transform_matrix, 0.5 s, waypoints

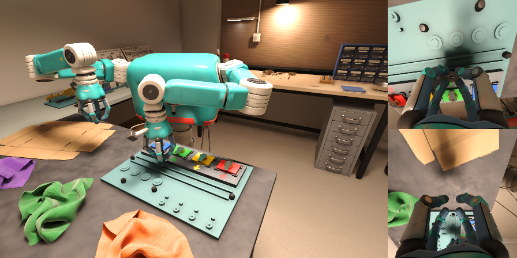R 409 -175 942, 0 0 -100, -47 88 -1, 23, tips 0 -19 123, 19 0 123, 0 18 123, -19 0 124. L 477 88 866, 1 1 -100, 33 -95 0, 19, tips 0 15 122, 16 0 123, 0 -17 123, -16 0 123. Base. Camera 954 319 1221, -86 -22 -46, -23 97 -3
right matrix: -0.884 -0.468 0.004 0.409 -0.468 0.884 -0.005 -0.175 -0.001 -0.006 -1.000 0.942; gripper: 0.023; thumb: 0.000 -0.019 0.123; index: 0.019 0.000 0.123; middle: 0.000 0.018 0.123; ring: -0.019 0.000 0.124
left matrix: 0.945 0.327 0.006 0.477 0.327 -0.945 0.006 0.088 0.008 -0.004 -1.000 0.866; gripper: 0.019; thumb: 0.000 0.015 0.122; index: 0.016 0.000 0.123; middle: 0.000 -0.017 0.123; ring: -0.016 0.000 0.123
base: 0.000 0.000 0.000

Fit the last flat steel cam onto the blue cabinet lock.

right matrix: -0.883 -0.468 0.005 0.409 -0.468 0.883 -0.005 -0.175 -0.002 -0.007 -1.000 0.942; gripper: 0.024; thumb: 0.000 -0.018 0.123; ring: -0.019 0.000 0.123
left matrix: 0.768 -0.641 0.000 0.396 -0.641 -0.768 0.011 0.057 -0.007 -0.009 -1.000 0.864; gripper: 0.005; thumb: 0.000 0.007 0.118; index: 0.001 0.000 0.116; middle: 0.000 -0.002 0.116; ring: -0.001 0.000 0.116
